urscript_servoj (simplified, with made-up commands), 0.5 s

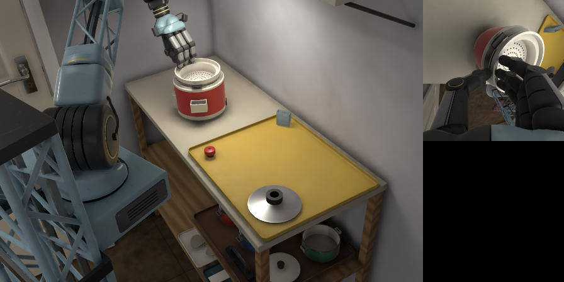R joints -40 62 -5 57 -14 77 136, 757 431 187, -2 -40 -92, -6 -91 40, 5, tips 0 -15 175, 30 19 179, 0 13 177, -30 19 178. Torso joints 584. Camera -299 -736 949, 57 57 -59, 66 -75 -8
servoj([-0.7011, 1.0806, -0.0938, 0.9871, -0.2399, 1.3505, 2.3696])
rq_move(247)
set_thumb([0.000, -0.015, 0.175])
set_index([0.030, 0.019, 0.179])
set_middle([0.000, 0.013, 0.177])
set_ring([-0.030, 0.019, 0.178])
set_torso([0.584])

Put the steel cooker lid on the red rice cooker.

servoj([-0.7049, 1.0103, -0.0745, 1.0046, -0.2551, 1.4069, 2.3726])
rq_move(190)
set_thumb([0.000, -0.032, 0.175])
set_index([0.030, 0.031, 0.178])
set_middle([0.000, 0.030, 0.178])
set_ring([-0.030, 0.033, 0.178])
set_torso([0.583])
